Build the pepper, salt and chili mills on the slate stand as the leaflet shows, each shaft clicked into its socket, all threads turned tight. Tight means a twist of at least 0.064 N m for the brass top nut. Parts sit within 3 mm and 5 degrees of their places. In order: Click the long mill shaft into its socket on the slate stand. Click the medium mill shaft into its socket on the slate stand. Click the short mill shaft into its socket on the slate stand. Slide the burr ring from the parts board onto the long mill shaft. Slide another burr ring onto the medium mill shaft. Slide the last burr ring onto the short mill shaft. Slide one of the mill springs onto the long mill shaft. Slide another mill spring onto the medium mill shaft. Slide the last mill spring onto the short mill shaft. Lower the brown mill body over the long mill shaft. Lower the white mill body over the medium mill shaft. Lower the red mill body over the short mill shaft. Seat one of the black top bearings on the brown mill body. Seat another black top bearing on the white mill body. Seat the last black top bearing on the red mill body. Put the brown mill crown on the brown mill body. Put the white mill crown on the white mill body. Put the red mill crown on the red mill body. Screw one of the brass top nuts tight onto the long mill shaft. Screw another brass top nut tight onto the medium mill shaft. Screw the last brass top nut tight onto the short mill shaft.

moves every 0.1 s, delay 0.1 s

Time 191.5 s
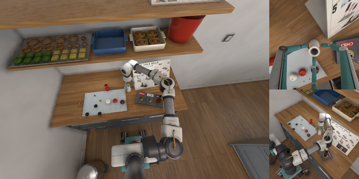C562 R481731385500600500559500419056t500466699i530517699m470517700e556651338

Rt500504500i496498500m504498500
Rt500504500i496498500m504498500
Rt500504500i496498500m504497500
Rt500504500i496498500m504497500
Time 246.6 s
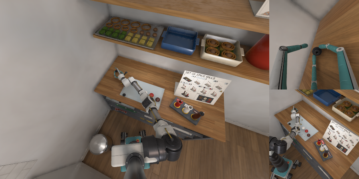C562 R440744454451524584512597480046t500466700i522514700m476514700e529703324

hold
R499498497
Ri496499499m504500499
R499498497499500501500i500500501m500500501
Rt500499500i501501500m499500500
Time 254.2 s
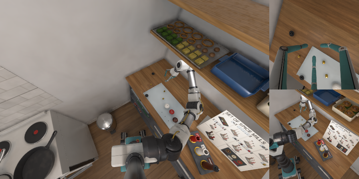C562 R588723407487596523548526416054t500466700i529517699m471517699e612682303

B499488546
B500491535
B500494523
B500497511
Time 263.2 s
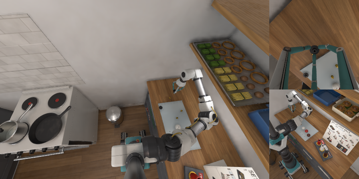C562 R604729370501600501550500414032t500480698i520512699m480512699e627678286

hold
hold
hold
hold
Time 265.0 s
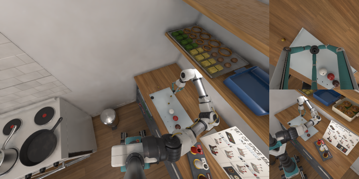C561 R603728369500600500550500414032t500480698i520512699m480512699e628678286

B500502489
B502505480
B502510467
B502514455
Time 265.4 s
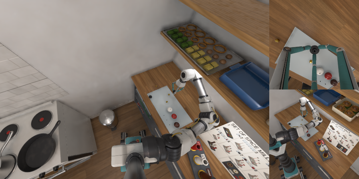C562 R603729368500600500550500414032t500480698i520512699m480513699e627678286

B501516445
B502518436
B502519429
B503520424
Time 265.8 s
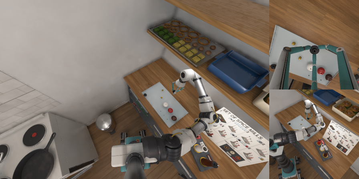C562 R602729368500600500550500414032t500480698i520512699m480513699e627678285

B503521420
B503522418
B503522417
B503522419
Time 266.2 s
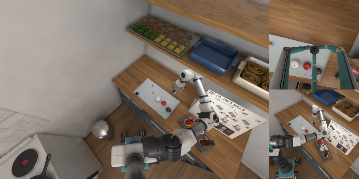C562 R602729368500600500550500414032t500480698i520512699m481513699e627678285

B503521423
B503519429
B503517435
Rt500506499i484494495 B502515443
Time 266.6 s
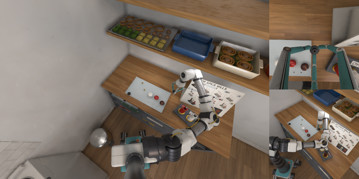C562 R603729368500600500550500414032t500480698i520512699m481513699e628678288

B501513453
B501510464
B501507476
B501503488
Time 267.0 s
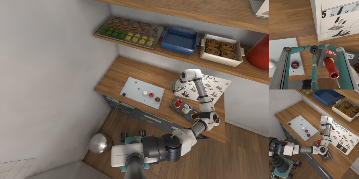C561 R603729368500600500550500414032t500479699i520513699m480512699e628678286

hold
hold
hold
hold
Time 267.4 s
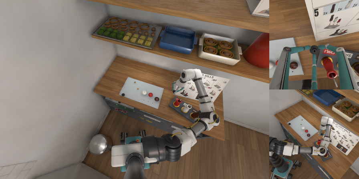C562 R603729368500600500550500414032t500479699i520512699m480512699e628678285

hold
R491496488
R484493476
R474485462
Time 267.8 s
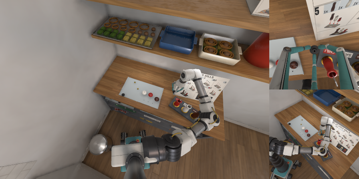C562 R602729366500600500550500414032t500479699i520512699m480512699e628678284

R469477455
R470469453
R476462455
R491455461
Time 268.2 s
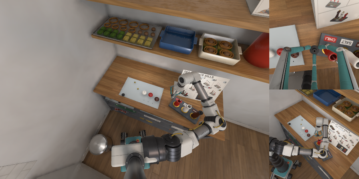C562 R593721352501600501550500414032t500479699i520513699m480512699e632673277

R507451465
R525452469
R538456469
R547466466499499500500
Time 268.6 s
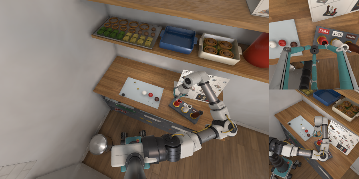C562 R596706341500600501550500414032t500479699i520512699m480512699e637664269

R552476464e506415425
R553486463e497420427
R551493465
R543499471
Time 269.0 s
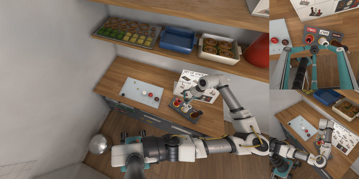C561 R613698329500600500551500414032t500479699i520512699m480512699e639638248

R532501478
R518503487
R508504494
R501504497
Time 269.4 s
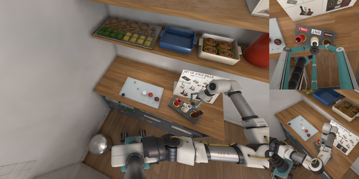C561 R623699323500600500551500414032t500479699i520513699m480512699e636627234

R499504499
R498502499
R498502499
hold
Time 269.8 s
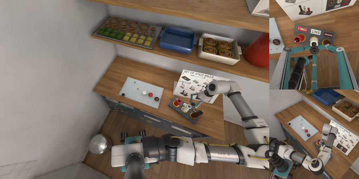C561 R624701322500600500551500414032t500479699i520512699m480512699e636627234

R499500499
hold
R499499499
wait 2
R499504500
R499508501
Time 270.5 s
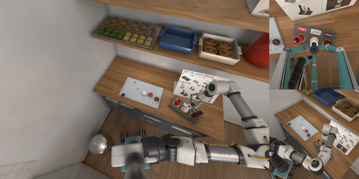C561 R624701322500600500551500414032t500479699i520512699m480512699e636627234

R499512501
R499514500
R498519499501500500500
R498523499
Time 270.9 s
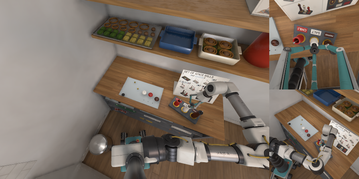C561 R624705323500600500551500414032t500479699i520512699m480512699e636628234

R498524499
R499521499
R499516499
R499511499
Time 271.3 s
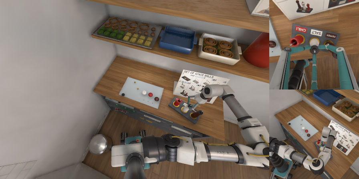C561 R624713323500600500551500414032t500479699i520513699m481512699e637629235

R499506499
hold
hold
hold
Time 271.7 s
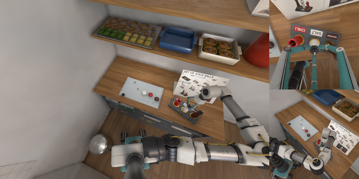C561 R624716323500600501551500414032t500479699i520512699m481512699e637629235

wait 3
R499499499500501500500t500503499i492497498m508497498
Rt500501500i500500501m500500501
Rt500499500i501500500m499500500
R499497499t500498500i501501500m499501500
R499486499500499500500t500497500i501501499m499501499
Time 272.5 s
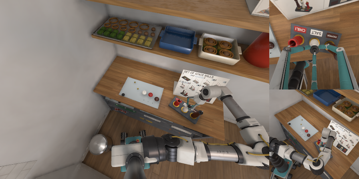C561 R624716323500600501550501414035t500479699i521513700m479513700e637629235

R498472499t500497500i502501500m498501500
R494459500500500500500t500493500i505503500m495502500
R488454502500502500500t500493500i504502500e501502502
R478462505500503500500i503501500e502505510
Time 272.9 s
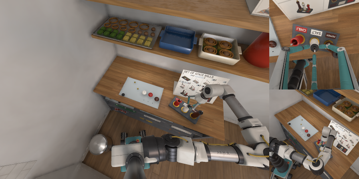C561 R624711323500600501551501414040t500475699i523514699m477514699e636628234

R467476509500504500500m498500500e504511518
R453494513499504500500m499500500e506519529
R443508516500505500500e507531539
R437519517500505500500
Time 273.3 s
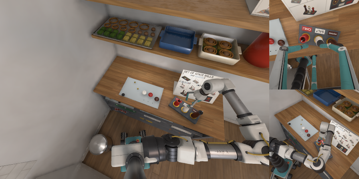C561 R616700325500600501548500412049t500469699i526516699m473515699e637631240

R436525518500505500500
R436528517500504500500
R436530517500505501500
R436530517500505501500e481571560
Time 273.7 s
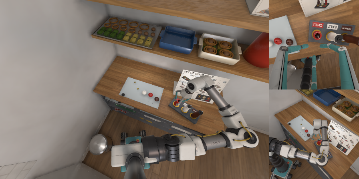C561 R596706331501600500543500410049t500469699i526516699m473515699e639651258

R435529517500505500500e477555556
R434527517500505500500e474536554
R433525517500506500500e474520551
R433522516501506500500e473510549
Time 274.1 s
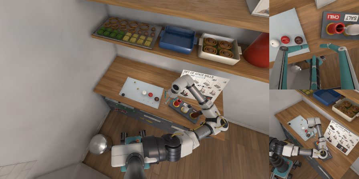C562 R572718338500600500537500407049t500469699i526516699m473515699e632673279

R433520516501506500500e470505549
R432517516501506500500e467502549
R432515517500506501500e461504549
R431512517500506501500e458501548
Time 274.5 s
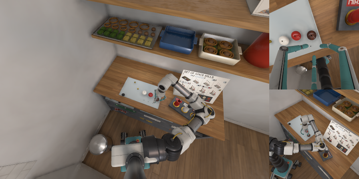C562 R550726344501600500530500405049t500469699i526516699m473515699e621676297

R431510517500506501500e455500546
R430507517501506500500e454494544
R431505517501506500500e451493541
R431503518501506500500e447496538
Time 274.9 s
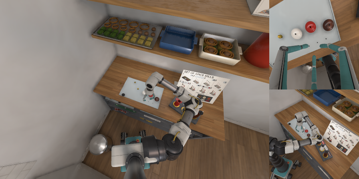C562 R527730350500600500523500403049t500469699i526516699m473515699e605676315

R431503518501505501500e442501534
R430504518500505501500e441503530
R430504519500504501500e439503526
R431505519501504500500
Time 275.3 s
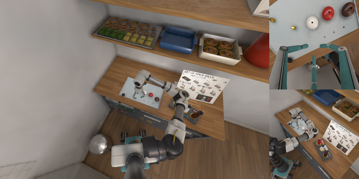C562 R504732357500600500517500401049t500469699i526516699m473515699e586675327

R431505519501504500500
R433506518
R437508517501503501500
R448508514
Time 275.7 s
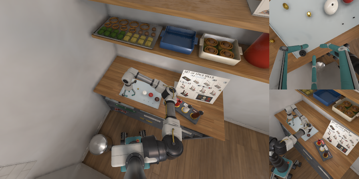C562 R481734364501600499512499401049t500469699i526516699m473515699e563675335

R462507510501502501500
R478503505
R490501502
hold
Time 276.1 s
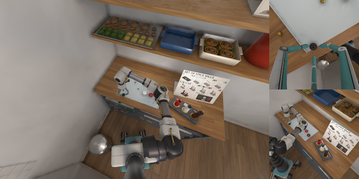C562 R468736368500600499510499401049t500469699i526516699m473515699e550675336

hold
hold
hold
hold
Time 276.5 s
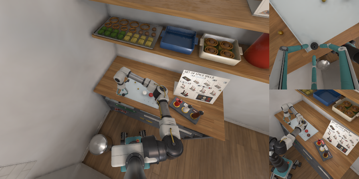C562 R466737368500600500510500400049t500469699i526516699m473515699e549675336

hold
hold
R500499499
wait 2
R500511498t500502500i498498500m503498500
R500522498t500506499i492495498m508495498
R500529498t500500501i501500500m499500500
R500526499t500498501i503502501m497502501
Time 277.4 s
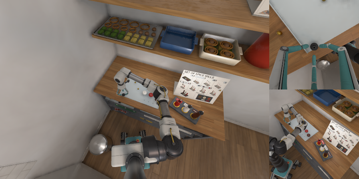C562 R467740368500600500510500400042t500471699i524514699m476513699e550676336

R499516499
Rt500499500
hold
R499500498
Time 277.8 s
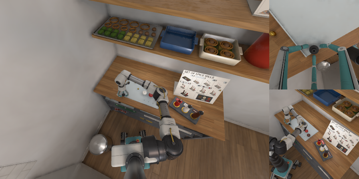C562 R467747368500600500510500400048t500470700i526515699m474515700e550680335

hold
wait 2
Rt500503500i498499500m503498500
Rt500506500i496497500m505497500
Rm505497500
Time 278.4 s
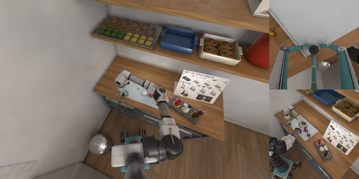C562 R467747368500600500510500400047t500470700i526515699m474515700e550680335

Rt500505500i496498500m505497500
Rt500505500i496498500m505497500
Rt500506500i496498500m505497500
Rt500502499i497498499m504498499
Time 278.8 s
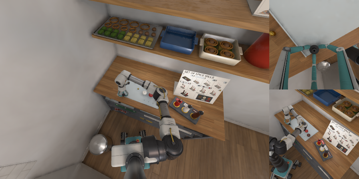C562 R467747368500600500510500400034t500477700i522512700m480511700e550680335

Rt500506498i491495497m509495497
Rt500510496i486492495m514492494
Rt500511496i485492495m515491494
Rt500510497
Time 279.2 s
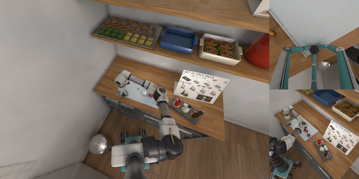C562 R467747368500600500510500400032t500479699i521512699m481511699e550680335

hold
Rm515492495
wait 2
R500487499
R500476499
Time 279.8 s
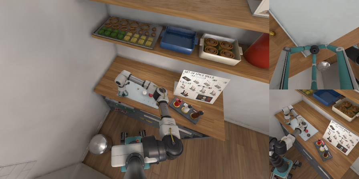C562 R467747368500600500510500400032t500479699i521512699m481511699e550680335

R503469498
R509472496500499500500
R524475493i484493495
R540478490500498500500
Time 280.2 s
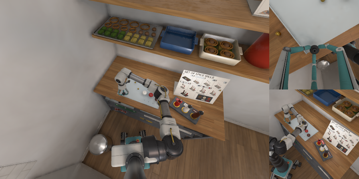C562 R468739368500600500510500401032t500479699i521512699m481511699e551676336

R555479487
R563480486500498500500
R566481485500498499500e563490486
R566482484499498499500e563484483
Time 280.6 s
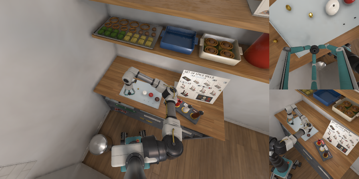C562 R487731364499600501512501401032t500479699i521512699m481511699e568674334

R566483484499498499500t500509498m515493495e562483479
R566483484499497499500
R566483484
R566482484499497499500
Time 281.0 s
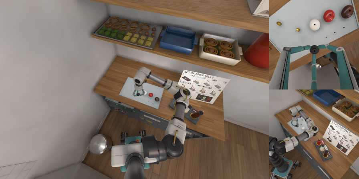C562 R507726359499600501514501401032t500479699i521512699m481511699e589669327

R566482484
R566482484500497500500
R566482484500497500500
R566481484500497500500
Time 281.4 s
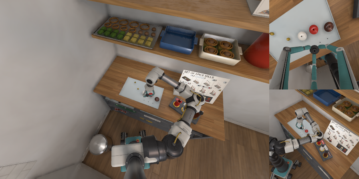C562 R532720354499600501518501402032t500479699i521512699m481511699e607666315

R566480484499497499500
R565479485499497499500
R565479485499497499500m516494495
R565478485500497499500
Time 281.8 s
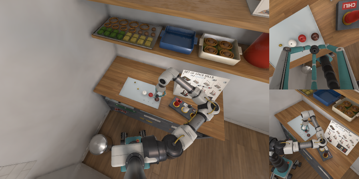C562 R554714349499600500522500402032t500479699i521512699m481511699e622662299

R565479484
R565479484500498499500
R566482484500498500500
R566484484500498500500
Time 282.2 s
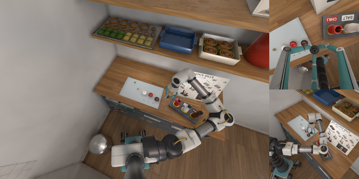C562 R577707344500600500524500403032t500479699i521512699m482512699e633657282

R566489485
R562493486500498499500t500508498i484494495
R551497489
R538500492
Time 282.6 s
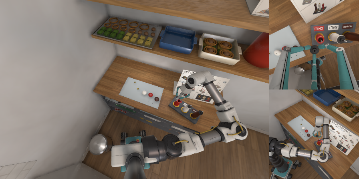C561 R599704339499600500526501404032t500479699i521512699m482512699e638654264

R521502495
R509504497
R501504498
R499503499
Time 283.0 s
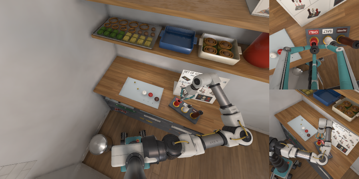C561 R607705338500600500527500404032t500479699i521512699m482512699e639652258

R499502499
R499502499
hold
R498501499
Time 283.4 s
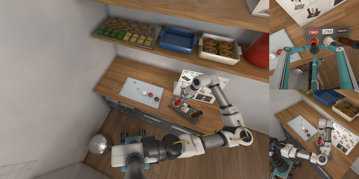C562 R607706338500600500527500404032t500479699i521512699m482512699e639652257

hold
hold
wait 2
R499498499i483494495m515492495
hold
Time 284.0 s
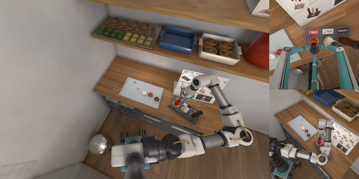C562 R607707338500600500527500404032t500479699i521512699m482512699e639652257

R499497499
hold
hold
hold
